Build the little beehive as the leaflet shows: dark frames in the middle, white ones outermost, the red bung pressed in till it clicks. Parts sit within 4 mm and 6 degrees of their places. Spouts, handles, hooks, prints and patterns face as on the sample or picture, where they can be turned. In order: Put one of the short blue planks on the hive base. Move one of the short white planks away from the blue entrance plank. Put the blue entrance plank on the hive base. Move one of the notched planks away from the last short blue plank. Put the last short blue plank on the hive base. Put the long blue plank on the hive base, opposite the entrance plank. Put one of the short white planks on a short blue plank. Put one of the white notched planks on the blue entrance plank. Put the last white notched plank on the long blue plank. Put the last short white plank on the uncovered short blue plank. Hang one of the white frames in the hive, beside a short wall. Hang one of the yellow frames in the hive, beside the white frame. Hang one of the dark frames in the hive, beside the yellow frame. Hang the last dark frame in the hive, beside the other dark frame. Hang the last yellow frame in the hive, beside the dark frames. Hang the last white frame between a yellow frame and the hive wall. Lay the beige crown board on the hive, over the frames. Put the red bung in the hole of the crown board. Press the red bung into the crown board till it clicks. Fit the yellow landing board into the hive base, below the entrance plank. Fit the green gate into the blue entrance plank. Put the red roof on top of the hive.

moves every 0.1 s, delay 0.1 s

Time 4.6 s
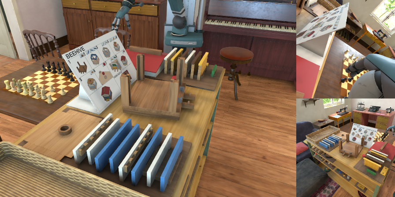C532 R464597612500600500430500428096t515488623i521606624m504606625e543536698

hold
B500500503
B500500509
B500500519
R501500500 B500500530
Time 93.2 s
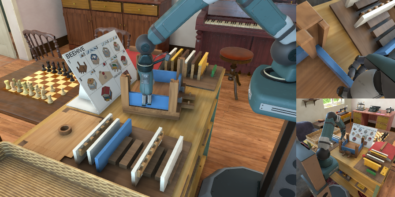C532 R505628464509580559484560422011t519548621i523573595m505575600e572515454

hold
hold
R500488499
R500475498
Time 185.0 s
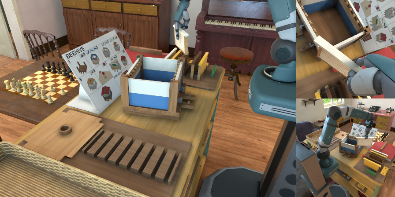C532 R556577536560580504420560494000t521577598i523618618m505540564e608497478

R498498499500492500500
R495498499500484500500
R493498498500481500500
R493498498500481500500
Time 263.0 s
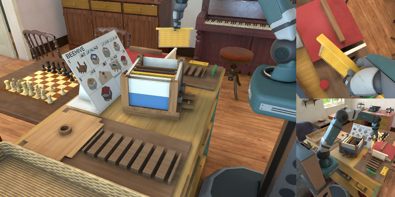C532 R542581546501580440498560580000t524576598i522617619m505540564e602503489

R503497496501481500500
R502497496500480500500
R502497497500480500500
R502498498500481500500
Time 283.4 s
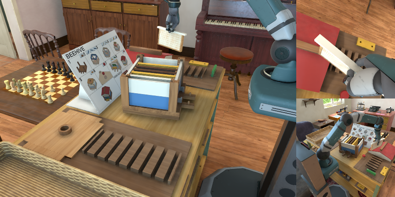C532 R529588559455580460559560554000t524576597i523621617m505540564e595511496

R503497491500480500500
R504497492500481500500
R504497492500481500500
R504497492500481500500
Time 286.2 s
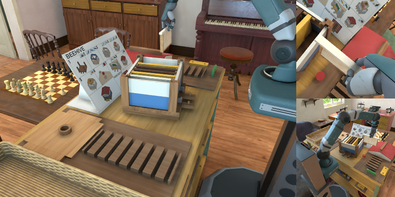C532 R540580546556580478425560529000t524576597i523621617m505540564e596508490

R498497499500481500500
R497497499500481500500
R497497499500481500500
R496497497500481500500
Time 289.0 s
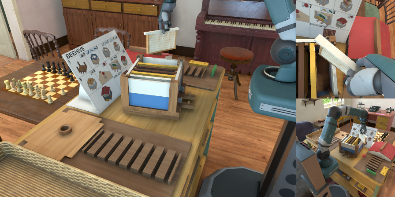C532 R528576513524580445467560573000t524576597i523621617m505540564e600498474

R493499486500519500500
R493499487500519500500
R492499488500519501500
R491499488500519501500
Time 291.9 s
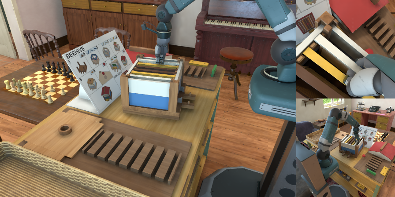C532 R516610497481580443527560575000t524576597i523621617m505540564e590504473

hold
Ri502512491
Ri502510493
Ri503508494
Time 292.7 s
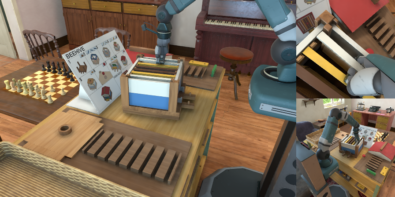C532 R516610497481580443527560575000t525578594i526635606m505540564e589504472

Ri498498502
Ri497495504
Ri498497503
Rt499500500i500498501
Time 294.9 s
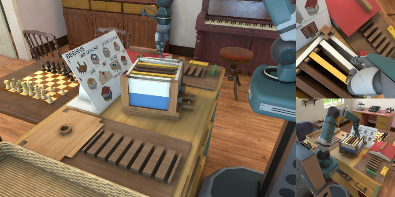C532 R515592496481580443527560575000t521579594i525634607m505540564e596499469

R465485511500495500500
R460500513500495500500
R465511512500495501500
R480517507
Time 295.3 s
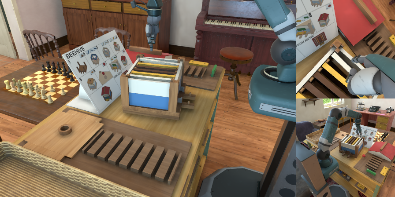C532 R501588501485580442522560577000t521579594i525634607m505540564e584508474

R493517502
R499511500
hold
hold
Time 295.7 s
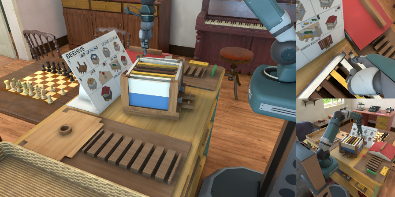C532 R498593502485580442520560577000t521579594i525634607m505540564e581510475

hold
R500505500
R500510499
R500509498
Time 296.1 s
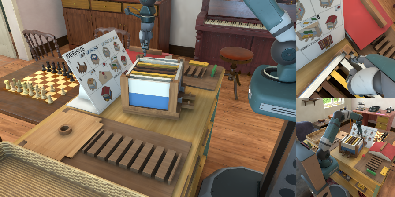C532 R498595502485580442520560577000t521579594i525634607m505540564e581510475

R499505496
R499502494
R499500493
R499496495
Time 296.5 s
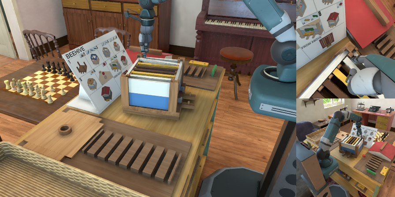C532 R497597500485580442520560577000t521579594i525634607m505540564e581511474

R499493497
R499489498
R500487499
R500491500
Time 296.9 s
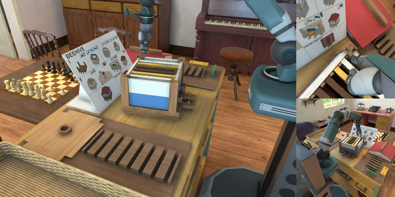C532 R497593499485580442520560577000t521579594i525634607m505540564e582510474

hold
hold
hold
hold
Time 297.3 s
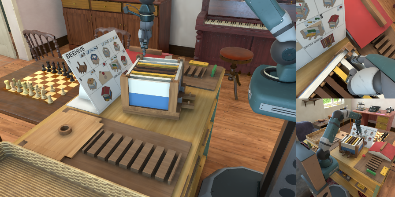C532 R497592499485580442520560577000t521579594i525634607m505540564e582510474

hold
hold
hold
hold
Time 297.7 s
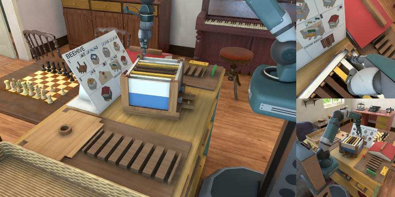C532 R497592499485580442520560577000t521579594i525634607m505540564e582510474

hold
hold
hold
hold
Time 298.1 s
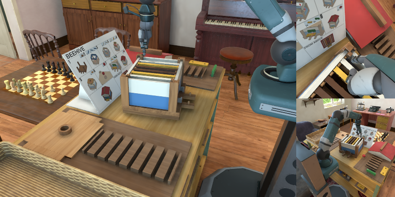C532 R497592499485580442520560577000t521579594i525634607m505540564e582510474

R500489499500499500500
R498479496500497501500
R492481488502492504500
R487490480502487506500
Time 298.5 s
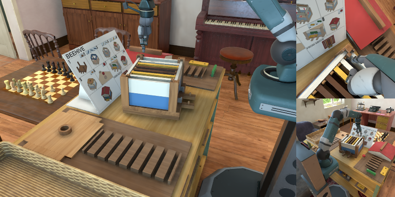C532 R495586497486580442514560579000t521579594i525634607m505540564e583508472

R484502476503484507500
R483510475503483507500
R483514475504483507500
R482514475504484508500
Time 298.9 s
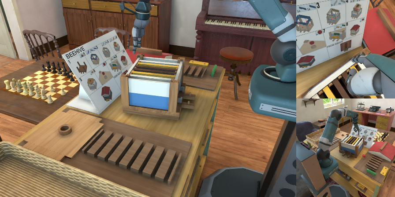C532 R488589486493582443489556582000t521579594i525634607m505540564e582508468

R482515476504484508500
R483515476504484507500
R483515476504483507500
R482515476505483508500
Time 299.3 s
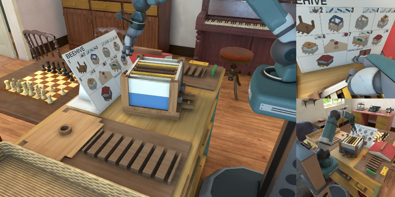C532 R481595477498585447463548579000t521579594i525634607m505540564e579510464

R482515476505484508500
R482515477505484508500
R481515477505484508500
R481516477505484508500
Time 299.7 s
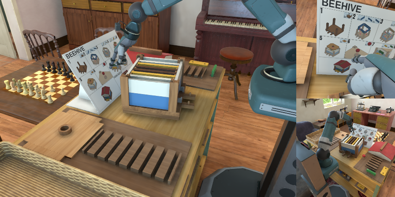C532 R473602467500589454439537570000t521579594i525634607m505540564e575513461

R481515477506485508500
R481516477506485508500
R481517478506485508500
R480519477507485508500
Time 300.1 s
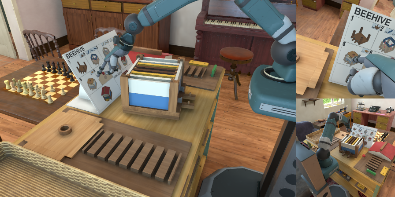C532 R465609458500593462421523557000t521579594i525634607m505540564e570518458

R480520477507485508500
R479520477507485508500
R479520478508485509500
R479520478508485509500
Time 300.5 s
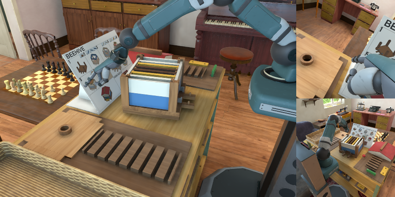C532 R456618449497596472408508539000t521579594i525634607m505540564e563525454

R479520478508486509500
R478520478508486509500
R478520478508486509500
R478520478509487509500
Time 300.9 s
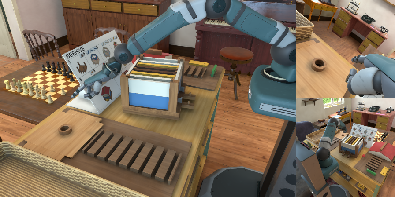C532 R447625442491598482402495521000t521579594i525634607m505540564e559533451

R477521478509487509500
R477521478509487510500
R478519479509488509500
R481516482508490508500
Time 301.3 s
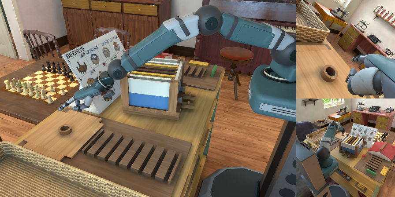C532 R435635432479598494402479498000t521579594i525634607m505540564e552549446

R486512486506493507500
R491508490504495505500
R496503495
R499501499
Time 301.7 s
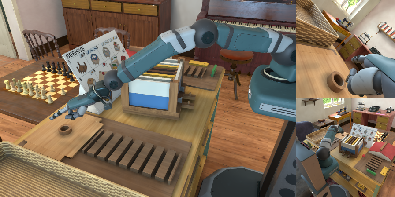C532 R431639428473596499404473488000t521579594i525634607m505540564e551557444

hold
R500500500
Ri499494505
Ri497488509
Ri497479513
Ri498479511
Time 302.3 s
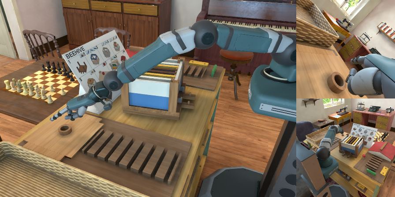C532 R431639428473596498404473489000t521579594i524628612m505540564e551557444

Ri499478509
Ri499482505
Ri499487503
Ri500491501
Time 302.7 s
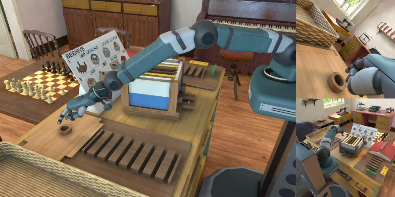C532 R431639428473596498404473489000t521579594i521598625m505540564e551557444

Ri500492500
hold
hold
R502506501t500500499
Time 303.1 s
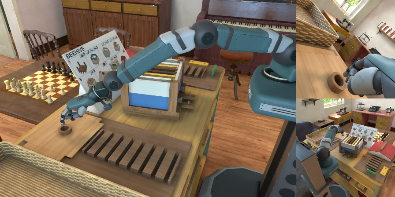C532 R431639428473596498404473489000t521579594i521590626m505540564e551557444

R504512502
R504515502
R502514501
R502513502
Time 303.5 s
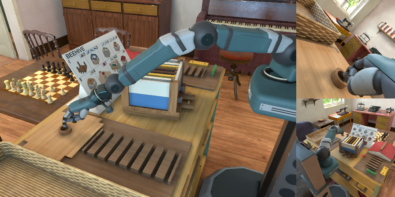C532 R432643428473596498404473489000t521579594i521589626m505540564e550558444

R504511503
R508507506
R511502509501501500500
R513500511i499495500
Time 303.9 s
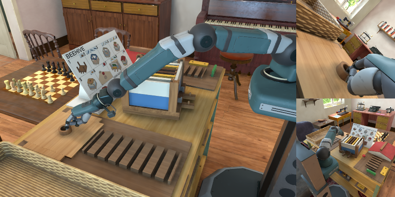C532 R434648430473596499404473489000t521579594i522591625m505540564e550557445

R513500510i499493500
R507498505500501500500i499491499
R501497501i499491499
hold
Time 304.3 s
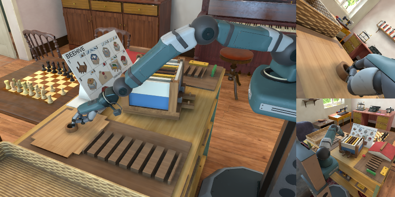C532 R438647433473596500404473490000t521579594i521586625m505540564e551553446

Ri499497501
Ri500501502
Ri500502502
R500499500i501503501
R500495500i500501500
R500490500i500499499
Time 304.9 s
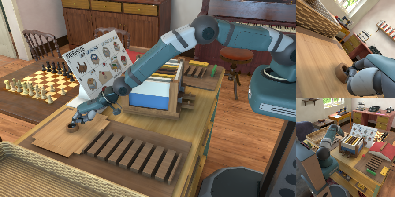C532 R438647433473596500404473490000t521578594i521589626m505540564e551553446

R499487500499501500500
R497488499497503499500
R493490499493506497500
R490493498489510495500
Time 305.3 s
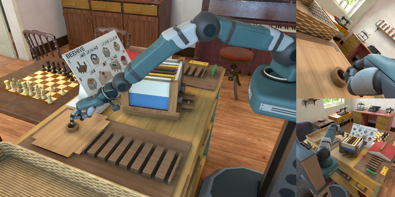C532 R437642433474596497404474494000t521579594i521589625m505540564e552551446

R489495498487511494500
R489495498487512495500
R489495498487512495500
R489495498487512495500
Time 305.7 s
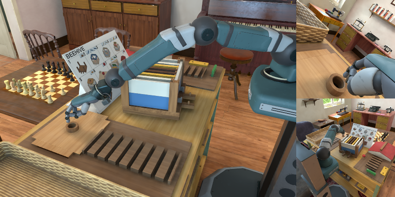C532 R433639431480596482403482514000t521579594i521589625m505540564e550557446

R489495498487513495500
R489496499488512495500
R491497499490510496500
R494498499493507497500
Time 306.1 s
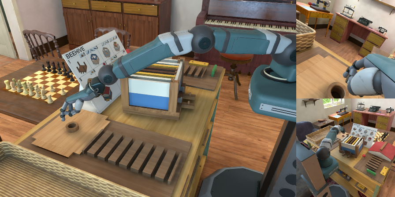C532 R428637430483593468406494533000t521579594i521589625m505540564e549565446

R497498499
R499499500499501500500
hold
hold
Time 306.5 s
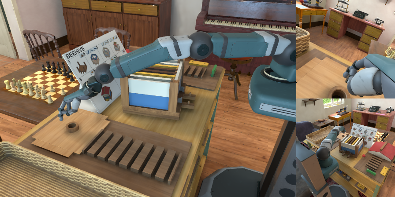C532 R427637429483592465408497538000t521579594i521589625m505540564e549567446

hold
Rt498495506i500502500m500499503
Rt497476523i500508501m500501525
Rt493440533i500511501m499526553
Rt494423523i500513498m499559554
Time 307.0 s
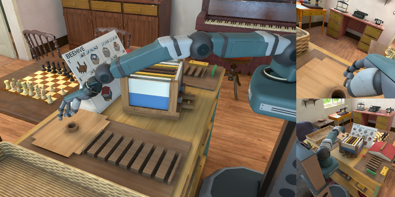C532 R427637429483592465408497538000t519566609i521595626m505538580e549567446

Rt497442508m499556533
Rt500463496m500540508
Rt501482496i500504499m500519500
hold
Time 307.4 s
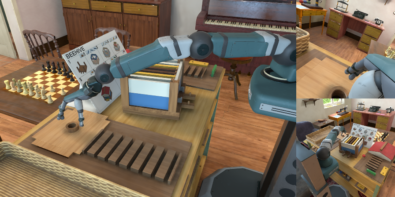C532 R427637429483592465408497538095t515492624i521602626m504602626e549567446

hold
hold
Rt500499500
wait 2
R500506500t500505502i500495501m500494500
R500511500t500512502i500488501m500488500
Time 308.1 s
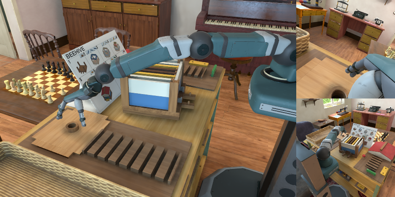C532 R427637429482592465408497538096t515488623i521604625m504606626e549568446

R500513500t500511501m500489500
R500511500t499511500i500493499m500489500
R500509500t499509500i500493499m500488500
R500509500t500503500i500501500m500499500
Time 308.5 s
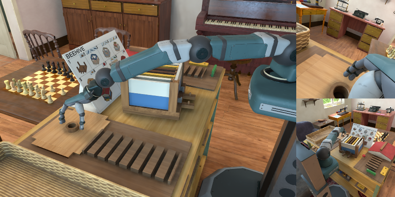C532 R427642429483592465408497538074t515502625i521591626m504591626e549572446

Rt501511500i500493500m500497499
Rt500502500i500497500m500496500
Rt500502499i500498499
Rt500504500i500498500m500498500
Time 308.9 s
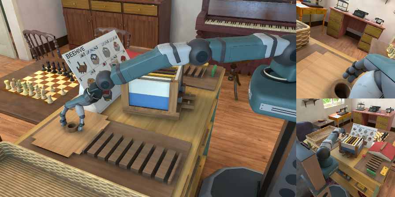C532 R427644429482592465408497538061t515509625i521585626m504586625e549573446

Rt501522497i500487499m500493499
Rt502536492i500476497m500487498
R501501500t500494500i500502500m500501500
R500501500t499488500i500507500m499505501
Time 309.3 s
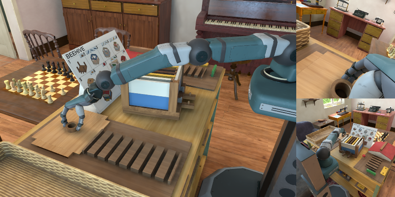C532 R427644429482592465408497538043t516520624i521578625m505579624e549573446

Rt499486500i500508500m499507501
Rt500494500i500503500
Rt500499500m499505501
Rt500502500i500499500
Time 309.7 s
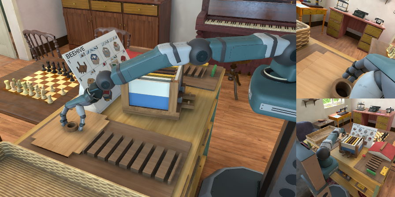C532 R427644429482592465408497538061t515508624i521585625m504584625e549573446

Rm500504501
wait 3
Rt500506500i500494500m500496501
Ri500489500m500489500
Rt500505500i500495500
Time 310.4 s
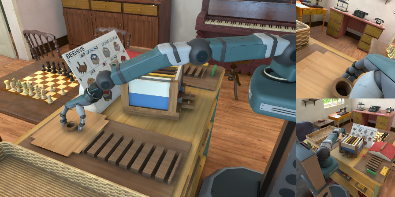C532 R427644430482592465408496538055t515512624i521582625m504584626e549573446

Rt500504501i500502500m500494500
Rm500501500
Rt500504500
Rt500500499i500499500m500499500
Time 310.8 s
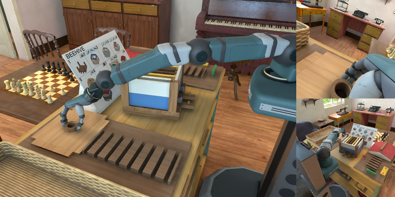C532 R427644430482592465408496538048t515517625i521582626m505579625e549573446

Rt500506499i500494500m500496500
Rt501514498i500489499m500493499
Rt501521496i499485498m500490498
Ri499487498
Rt501521495i499486498m500489498
hold
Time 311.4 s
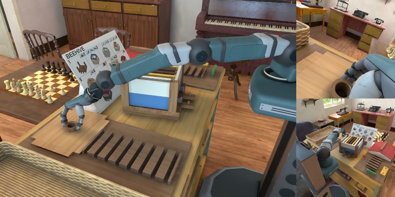C532 R427644430482592465408497538042t516520624i521578626m504578625e549573446

hold
R501495499
R501488499
R500480499
R502479498
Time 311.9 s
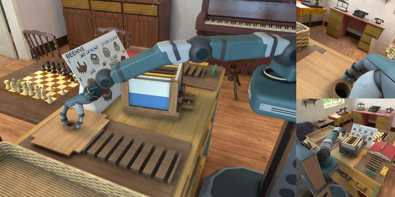C532 R427640429483592465408497538042t515520624i521577626m504577626e549569446

R510481494500499500500
R519486489500498500500
R527491485500497500500
R532497483500497499500
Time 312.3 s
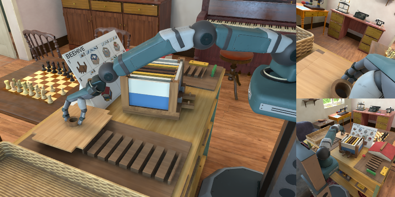C532 R434634425483592465407497536042t515520624i521577626m504577626e551553444

R534500482501496499500
R534500482501496500500
R534499481500496500500
R534499481500497499500
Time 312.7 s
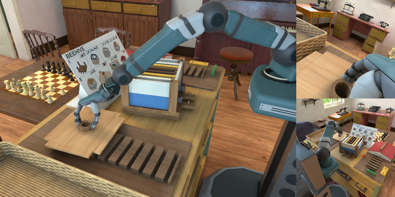C532 R446634419485592464405496531042t515520624i521577626m504577626e555542442

R533500482500496499500
R532501482500496499500
R525504486
R516508490500498499500
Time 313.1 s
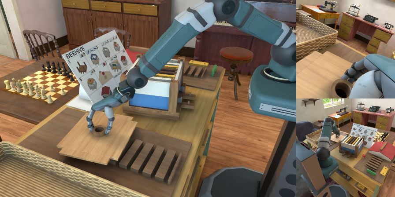C532 R461635411487592464404497526042t515520624i521577626m504577626e561531438

R507510495
R503510498
R501506500
hold
